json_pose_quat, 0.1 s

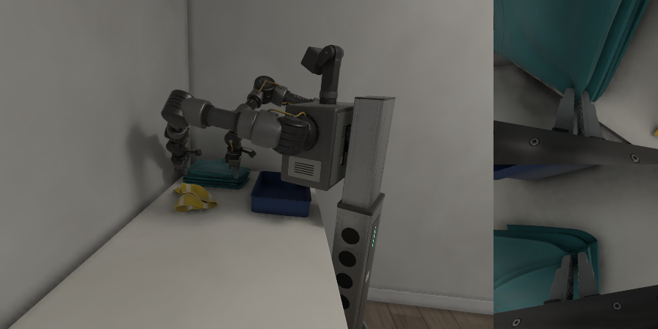R 464 -9 70, 14 -28 -95, -49 82 -31, 8. L 693 97 69, 31 -53 -79, -36 71 -61, 7. Base. Camera -330 1070 503, 54 -80 -27, -82 -57 3
{"right": {"position": [0.464, -0.009, 0.070], "rotation": [0.031, -0.261, 0.952, -0.153], "gripper": 0.008}, "left": {"position": [0.693, 0.097, 0.069], "rotation": [0.092, -0.228, 0.919, -0.309], "gripper": 0.007}, "base": [0.000, 0.000, 0.000]}

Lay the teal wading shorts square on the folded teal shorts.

{"right": {"position": [0.463, -0.007, 0.071], "rotation": [0.026, -0.265, 0.953, -0.147], "gripper": 0.005}, "left": {"position": [0.693, 0.099, 0.070], "rotation": [0.088, -0.229, 0.920, -0.305], "gripper": 0.005}}
